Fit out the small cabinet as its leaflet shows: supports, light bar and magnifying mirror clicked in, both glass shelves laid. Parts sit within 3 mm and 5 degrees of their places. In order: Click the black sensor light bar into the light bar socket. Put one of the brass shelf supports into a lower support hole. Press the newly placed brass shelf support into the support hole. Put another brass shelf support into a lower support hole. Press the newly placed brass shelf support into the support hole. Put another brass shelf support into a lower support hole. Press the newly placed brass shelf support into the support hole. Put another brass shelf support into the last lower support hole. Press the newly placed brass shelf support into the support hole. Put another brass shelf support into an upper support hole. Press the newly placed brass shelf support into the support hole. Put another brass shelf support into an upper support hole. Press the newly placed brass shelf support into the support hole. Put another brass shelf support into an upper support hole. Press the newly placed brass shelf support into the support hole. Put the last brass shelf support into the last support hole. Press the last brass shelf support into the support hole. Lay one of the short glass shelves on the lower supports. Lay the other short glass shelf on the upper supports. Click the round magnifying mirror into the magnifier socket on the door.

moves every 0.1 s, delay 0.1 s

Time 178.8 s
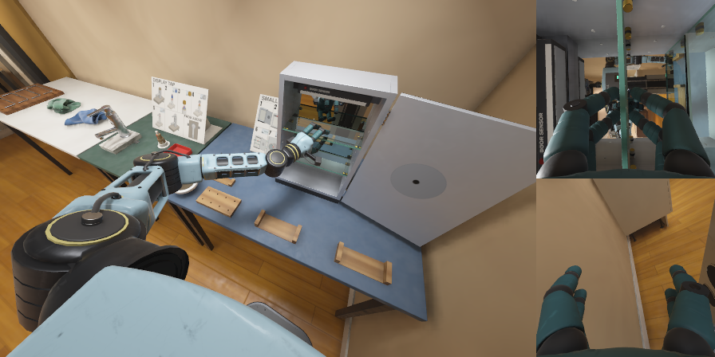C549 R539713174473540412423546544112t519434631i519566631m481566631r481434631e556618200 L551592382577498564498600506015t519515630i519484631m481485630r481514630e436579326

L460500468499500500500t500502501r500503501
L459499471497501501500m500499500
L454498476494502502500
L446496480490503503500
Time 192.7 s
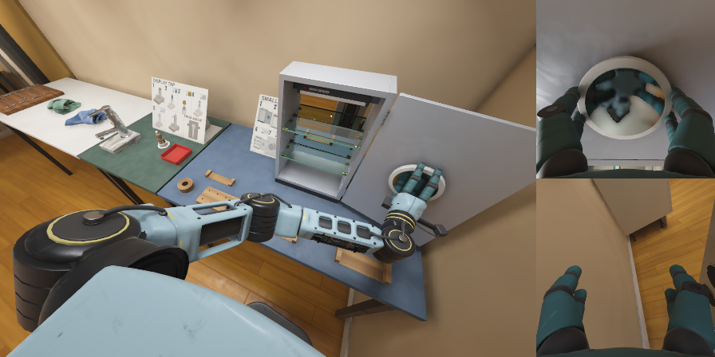C549 R539713174473540412423546545112t519434631i519566631m481566631r481434631e556618200 L609598330565500576500600500111t519562631i519435630m481436630r481563631e499590303

L507499510
L511499514
L514499518
L509499513t500452500m500573490r500429490
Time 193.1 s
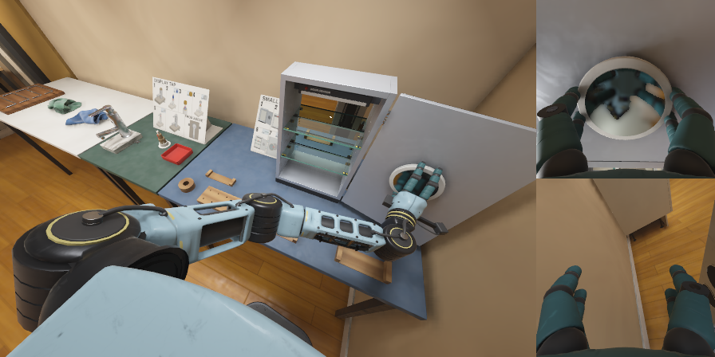C549 R540714176474541413423546545112t519434631i519566631m481566631r481434631e558618202 L612598332565500576500600500111t519563630i519435630m481436630r481563631e502589303

L504499507
L499499501
L495499496i500572492m500572491r500429491
L495499495e496501503
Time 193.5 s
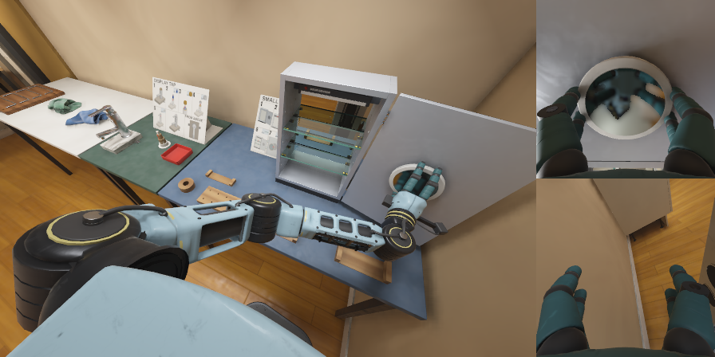C549 R539713175473540412423546545112t519434631i519566631m481566631r481434631e557618201 L610598330565500576500600500111t519563630i519435630m481436630r481563631e499590303

hold
hold
hold
Lt499453501i500571493m500571492r500431492
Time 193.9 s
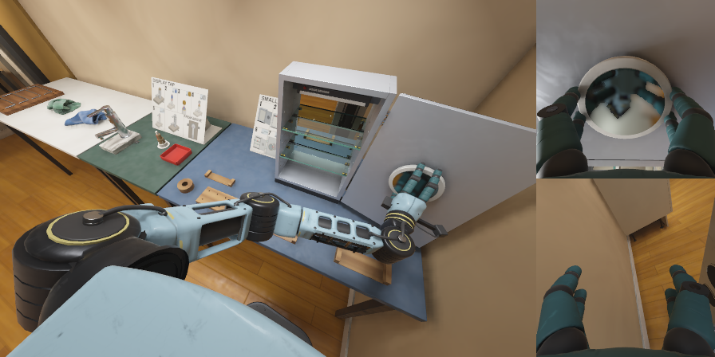C549 R539714174473540412423546545112t519434631i519566631m481566631r481434631e556618200 L609598329565500576500600500111t519562630i519435630m481436630r481563631e498590303

hold
L500499500t500476504i500537505m500537504r500464504
L503499504t501500500i500501500m500501500r500499500
L504499506t500502500i500498500m500498500r500502500
Lt500504500i500496499m500496499r500504499
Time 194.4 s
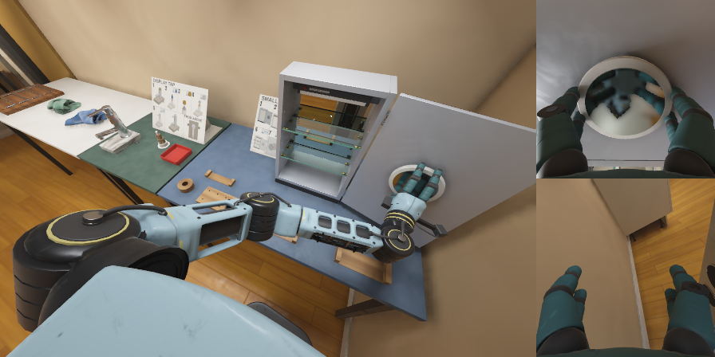C549 R539714174473540412423546545112t519434631i519566631m481566631r481434631e556618201 L610598330565500576500600500112t520564630i519434630m481434630r481565630e500589303

Lt499509497i500491496m500491497r500509497
Lt499519489i500481488m500481489r500519488
Lt499520487i500486491m500486491r500521486
Lt499512491i500492494m500492494r500514490
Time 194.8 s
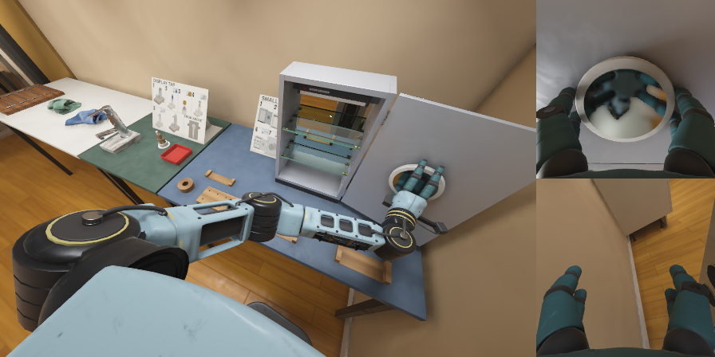C549 R539714174473540412423546545112t519434631i519566631m481566631r481434631e556618201 L611598331565500576500600500112t519578624i519422624m481422625r481577625e500589302

Lt500501499i500499499r500503498
Lr500498501
L495499494t500499500
L487499485
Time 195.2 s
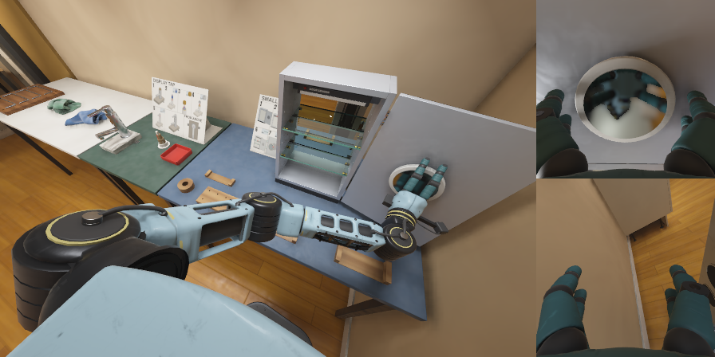C549 R539714174473540412423546545112t519434631i519566631m481566631r481434631e556618201 L611598331565500576500600500112t519583620i519418621m481418621r481584620e500589302

L478497477499500500500
L470493473498499501500t500501500
L465483473494499503500e479510511
L459471477489497505500e480506513
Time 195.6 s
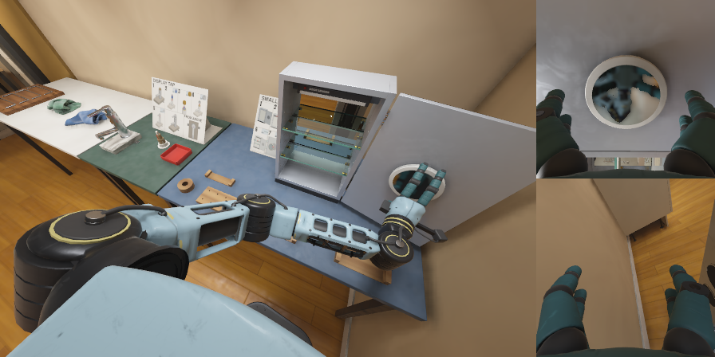C549 R539714174473540412423546545112t519434631i519566631m481566631r481434631e556618201 L603597324565502576499600499112t519582621i519418621m481418621r481582621e494593304

L455459481484496507500e483502513
L452451484481496508500e490499510
L454451487481496508500e497496506
L460457490483496507500
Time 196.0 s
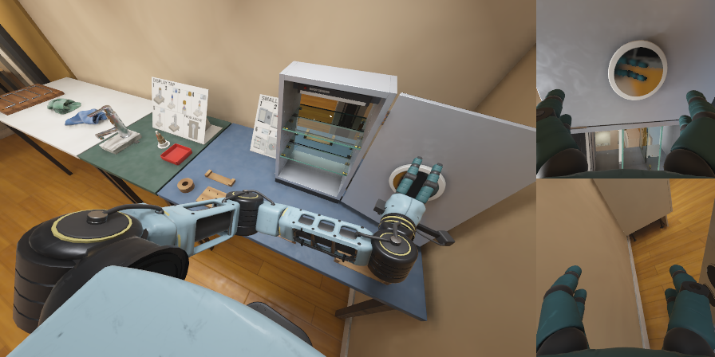C549 R539713174473540412423546545112t519434631i519566631m481566631r481434631e556618200 L589584318561521576492598480112t519582621i519418621m481418621r481582621e489593308

L471468493487497506500
L482480496
hold
L496495498499499500500
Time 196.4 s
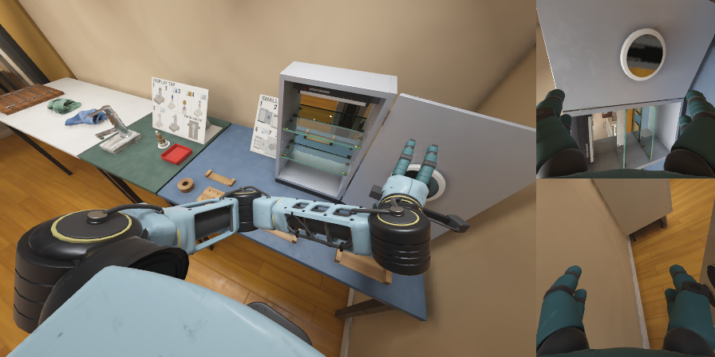C549 R539713175473540412423546544112t519434631i519566631m481566631r481434631e556618201 L580574316558535574486593466112t519582621i519418621m481418621r481582621e490592309

L498498499
hold
hold
hold
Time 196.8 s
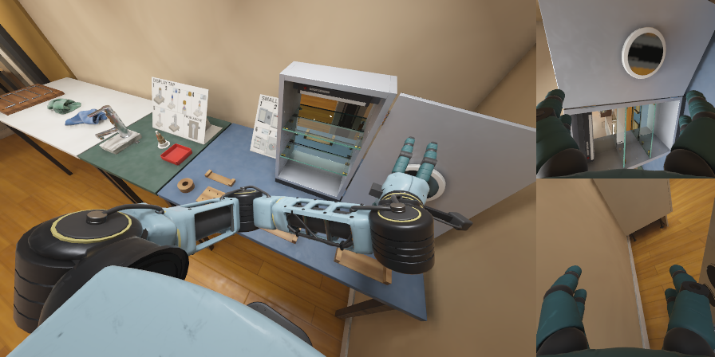C549 R539713174473540412423546545112t519434631i519566631m481566631r481434631e556618201 L579574316557536574486593466112t519582621i519418621m481418621r481582621e491592308

hold
hold
hold
hold
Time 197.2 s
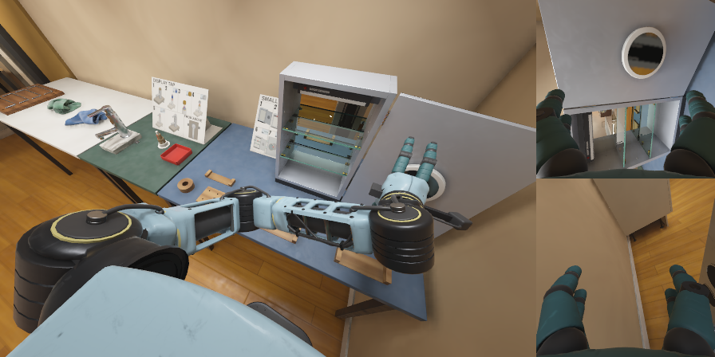C549 R539713174473540412423546545112t519434631i519566631m481566631r481434631e556618200 L579574316557536574486593466112t519582621i519418621m481418621r481582621e491592308

hold
hold
hold
hold
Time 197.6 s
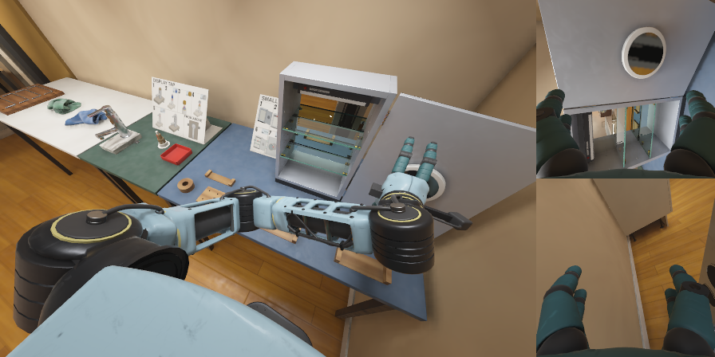C549 R539713174473540412423546545112t519434631i519566631m481566631r481434631e556618200 L579574316557536574486593466112t519582621i519418621m481418621r481582621e491592308

done
